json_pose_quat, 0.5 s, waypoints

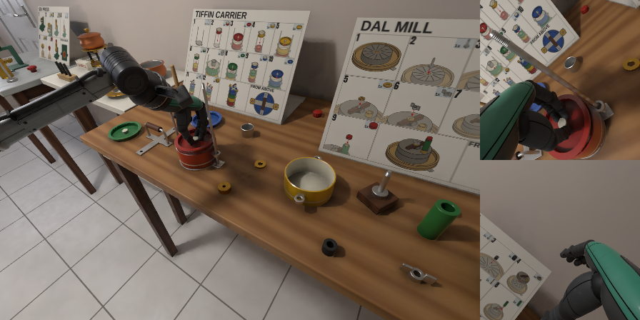R 560 -376 348, 53 0 -85, 85 0 53, 96, tips 15 -12 123, 21 106 124, 4 106 125, -13 107 122, -28 104 102. L 572 308 68, 1 7 -100, -97 23 0, 10, tips 15 -35 124, 24 -59 125, 6 -62 126, -10 -43 56, -22 -42 51. Base. Head 20 28. Camera 193 31 381, 69 30 -66, 33 -94 -8
{"right": {"position": [0.560, -0.376, 0.348], "rotation": [0.194, 0.680, 0.680, 0.195], "gripper": 0.096, "thumb": [0.015, -0.012, 0.123], "index": [0.021, 0.106, 0.124], "middle": [0.004, 0.106, 0.125], "ring": [-0.013, 0.107, 0.122], "little": [-0.028, 0.104, 0.102]}, "left": {"position": [0.572, 0.308, 0.068], "rotation": [0.027, -0.620, 0.784, 0.024], "gripper": 0.010, "thumb": [0.015, -0.035, 0.124], "index": [0.024, -0.059, 0.125], "middle": [0.006, -0.062, 0.126], "ring": [-0.010, -0.043, 0.056], "little": [-0.022, -0.042, 0.051]}, "base": [0.000, 0.000, 0.000], "head": [0.347, 0.489]}

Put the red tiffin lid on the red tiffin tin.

{"left": {"position": [0.573, 0.307, 0.057], "gripper": 0.000, "thumb": [0.016, -0.044, 0.122], "index": [0.023, -0.055, 0.124], "middle": [0.006, -0.057, 0.124], "ring": [-0.010, -0.044, 0.055]}}
